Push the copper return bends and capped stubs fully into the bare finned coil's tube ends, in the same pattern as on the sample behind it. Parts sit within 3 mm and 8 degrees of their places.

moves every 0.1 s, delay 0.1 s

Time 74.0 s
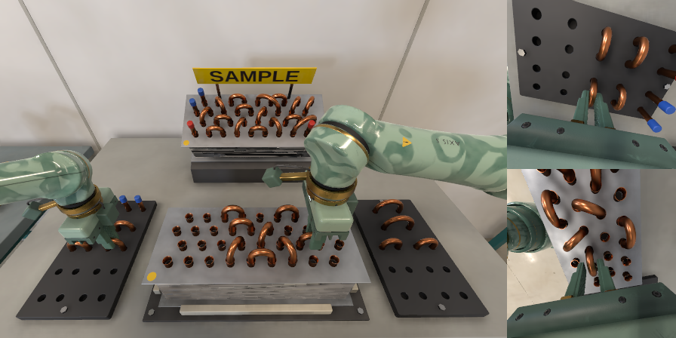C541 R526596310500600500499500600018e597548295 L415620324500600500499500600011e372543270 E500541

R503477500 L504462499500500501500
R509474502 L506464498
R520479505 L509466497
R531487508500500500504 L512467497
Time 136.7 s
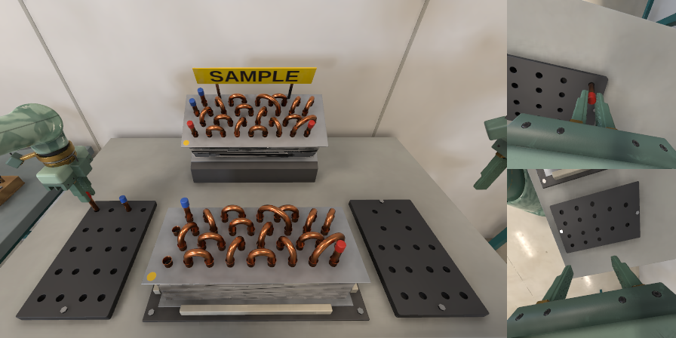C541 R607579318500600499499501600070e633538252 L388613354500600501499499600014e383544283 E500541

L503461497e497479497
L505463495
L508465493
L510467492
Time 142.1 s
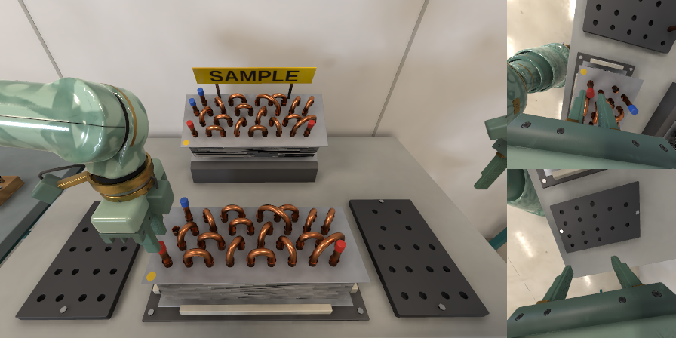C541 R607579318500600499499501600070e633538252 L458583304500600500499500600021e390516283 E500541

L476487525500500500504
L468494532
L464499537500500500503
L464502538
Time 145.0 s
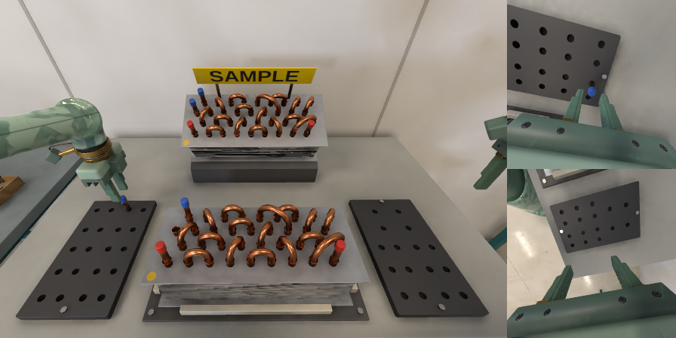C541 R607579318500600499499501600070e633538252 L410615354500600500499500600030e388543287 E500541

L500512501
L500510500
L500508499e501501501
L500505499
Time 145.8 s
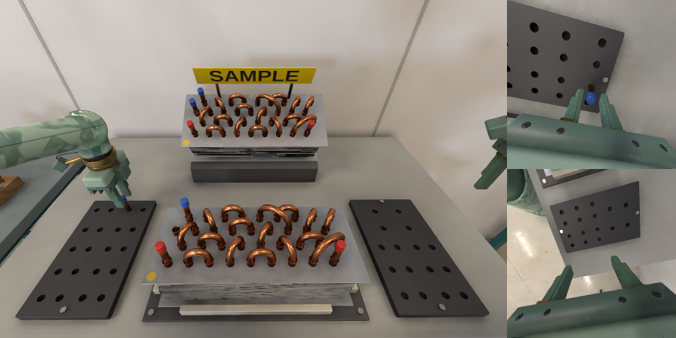C541 R607579318500600499499501600070e633538252 L410620354500600500499500600030e389545288 E500541

hold
L500499500500500500500
hold
hold
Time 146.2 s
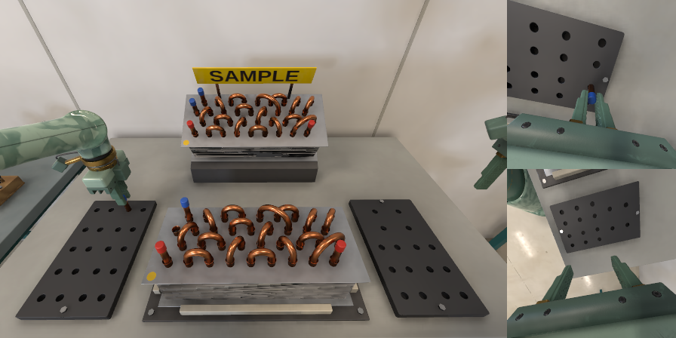C541 R607579318500600499499501600070e633538252 L410620354500600500499500600014e389545288 E500541

hold
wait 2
L500492499
L500482499
L500470499
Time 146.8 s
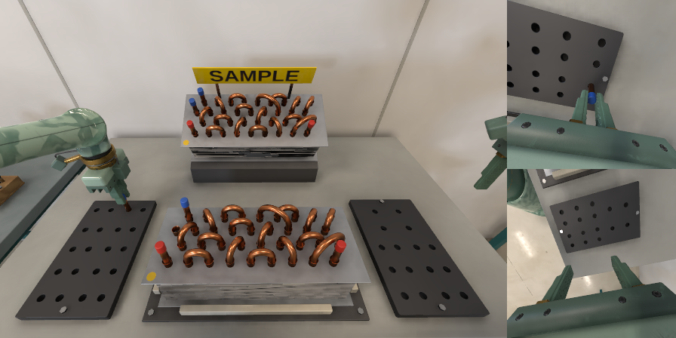C541 R607579318500600499499501600070e633538252 L410616354500600500499500600014e388543287 E500541

L501462498
L503460497
L505462496
L507464494
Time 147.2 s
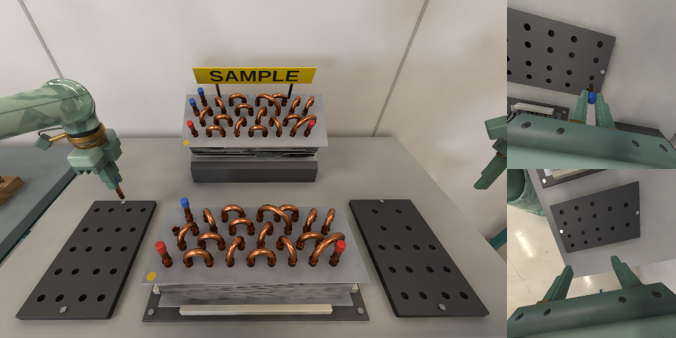C541 R607579318500600499499501600070e633538252 L411600353500600501499499600014e386536286 E500541

L509466492e500479497
L511468491
L514470489
L516473488
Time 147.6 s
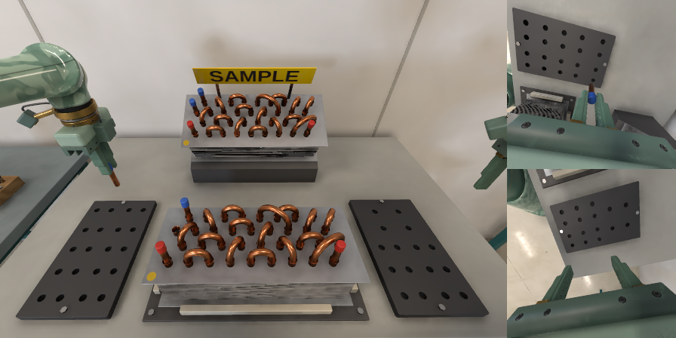C541 R607579318500600499499501600070e633538252 L416586350500600501499499600014e386528284 E500541

L518475487
L520478484
L523480482
L525482481
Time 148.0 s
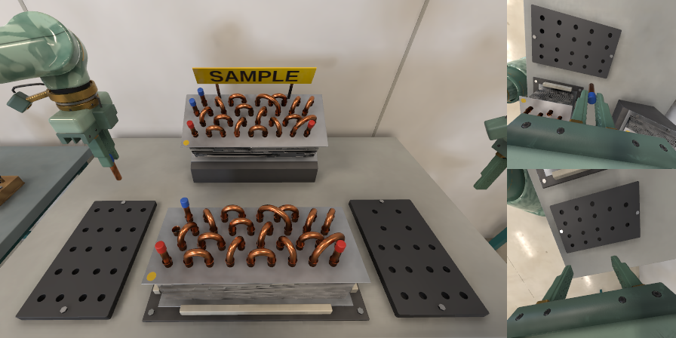C541 R607579318500600499499501600070e633538252 L425577343500600501499499600014e386522282 E500541

L528485480
L530488477
L532490476499500500500
L534492475
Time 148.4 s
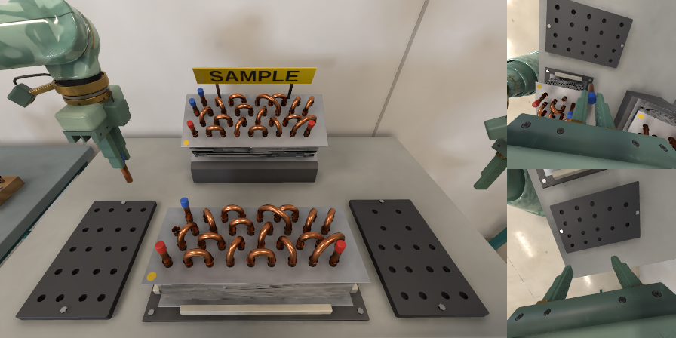C541 R607579318500600499499501600070e633538252 L438571334500600501499499600014e388517282 E500541

L536495474
L537499472
L537502472
L530508478
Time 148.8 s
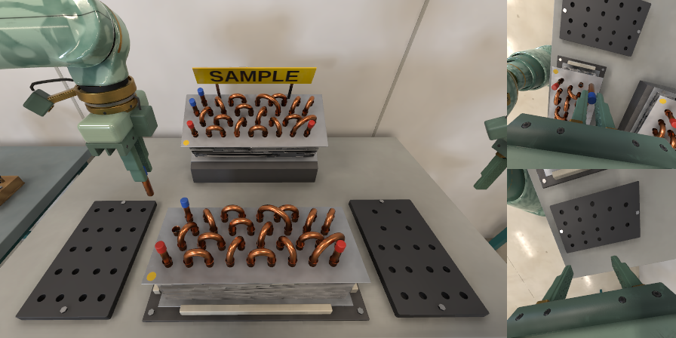C541 R607579318500600499499501600070e633538252 L454570323500600500499500600014e393512284 E500541

L520513485
L510513492e505501504
L503509497
L501506499
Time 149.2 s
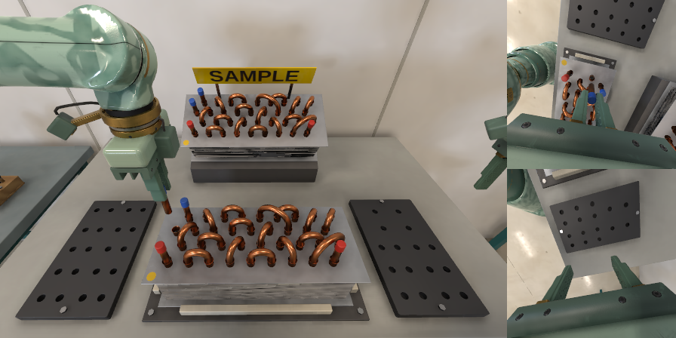C541 R607579318500600499499501600070e633538252 L459575318500600500499500600014e395512286 E500541

L500503500
L500501500
hold
hold
hold
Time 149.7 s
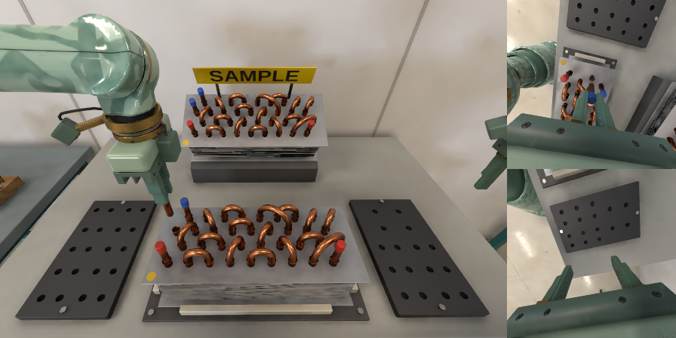C541 R607579318500600499499501600070e633538252 L460576319500600500499500600014e395513286 E500541

L499505500
L499512501
L499518501
L499520500
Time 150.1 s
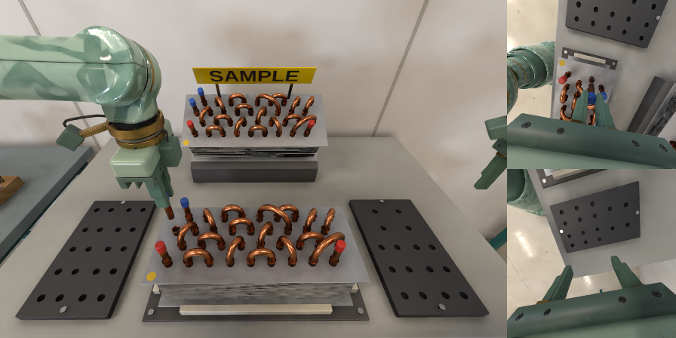C541 R607579318500600499499501600070e633538252 L459581319500600500499500600014e395515287 E500541

L500519500
L500515500
L500512499
L500509499
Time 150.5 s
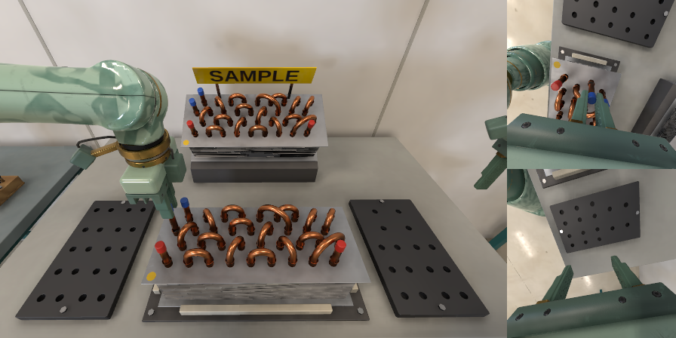C541 R607579318500600499499501600070e633538252 L459588319500600500499500600014e395520289 E500541

L500508500
L500507500
L499506500
L499505499
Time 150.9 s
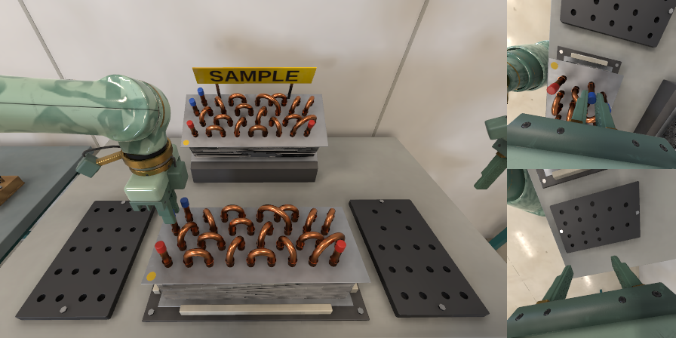C541 R607579318500600499499501600070e633538252 L459591319500600500499500600014e395521289 E500541

L500503500
L500501500
hold
hold
L500500500500500500510
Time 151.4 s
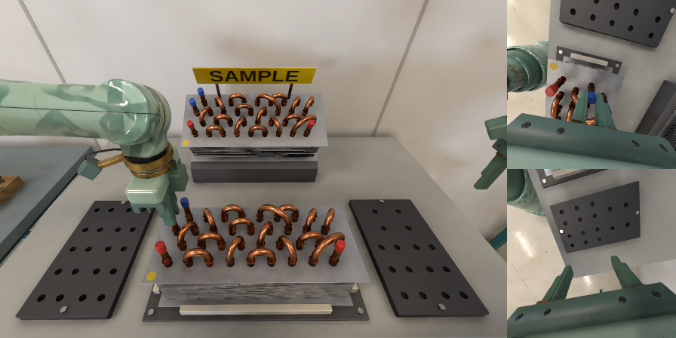C541 R607579318500600499499501600070e633538252 L459592319500600500499500600014e395522290 E500541

L500498500500500500507
L500492499
L499484499500500500504
L496477499
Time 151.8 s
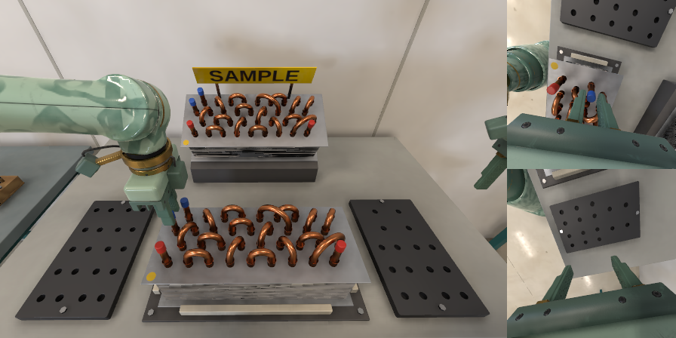C541 R607579318500600499499501600070e633538252 L459589319500600500499500600023e395520289 E500541

L492473499500500500520
L482478498
L471486497500500500522
L459494497
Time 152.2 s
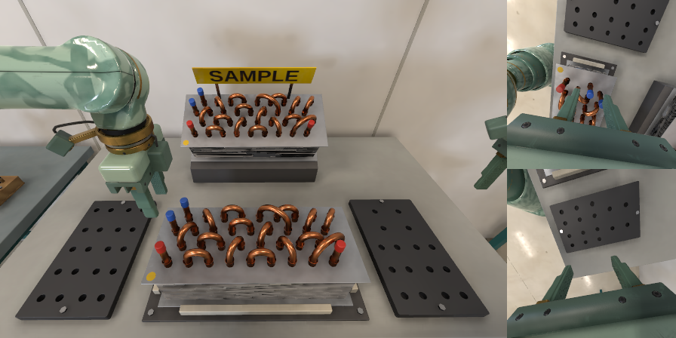C541 R607579318500600499499501600070e633538252 L451580318500600500499500600065e389517283 E500541

L452498497500500501505
L449500496
L449500495
L451500496500500500500
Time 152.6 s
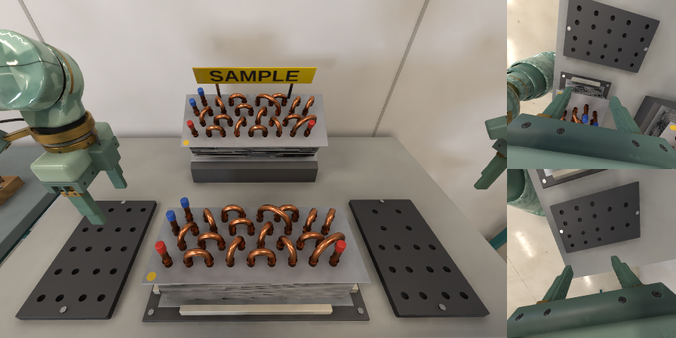C541 R607579318500600499499501600070e633538252 L430579317500600500499500600070e375522270 E500541

L454500497
L464500497
L475500498
L485499499
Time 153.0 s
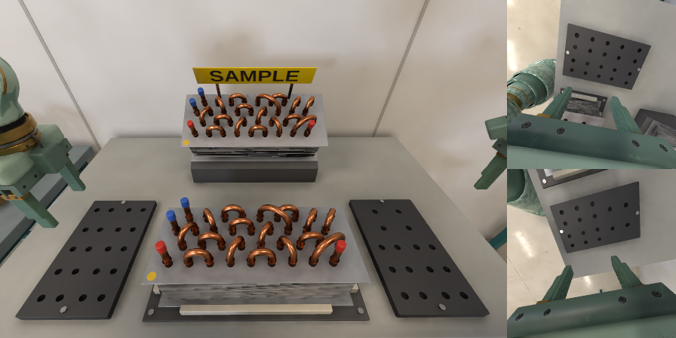C541 R607579318500600499499501600070e633538252 L415579316501600500499500600070e368527260 E500541

L491499499
L495500499
L497500500
hold
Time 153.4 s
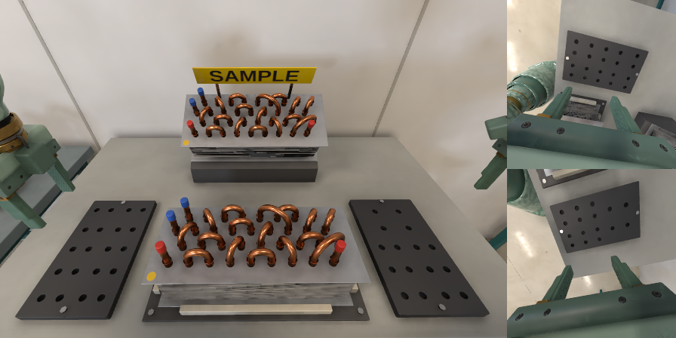C541 R607579318500600499499501600070e633538252 L412579316500600500499500600070e368528258 E500541

hold
hold
hold
hold
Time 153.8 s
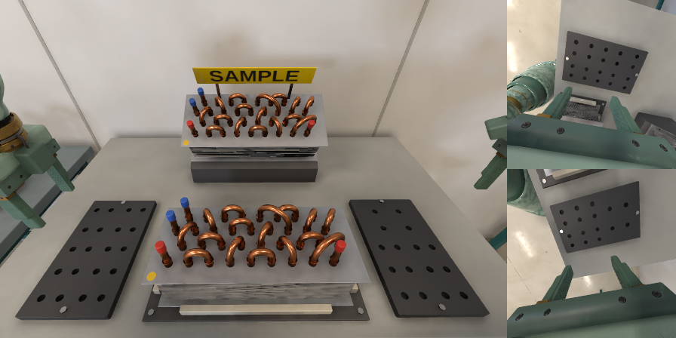C541 R607579318500600499499501600070e633538252 L412579316500600500499500600070e368528258 E500541

hold
hold
hold
hold
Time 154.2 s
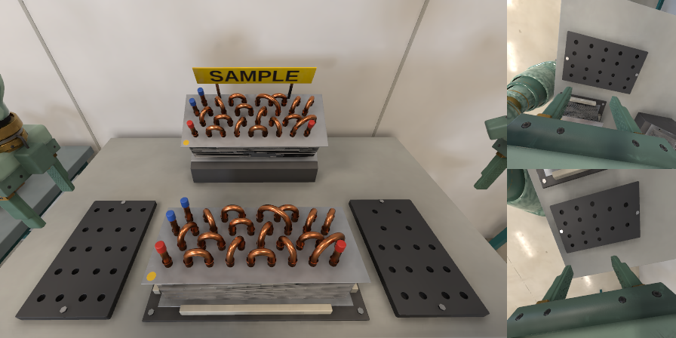C541 R607579318500600499499501600070e633538252 L412579316500600500499500600070e368528258 E500541

done
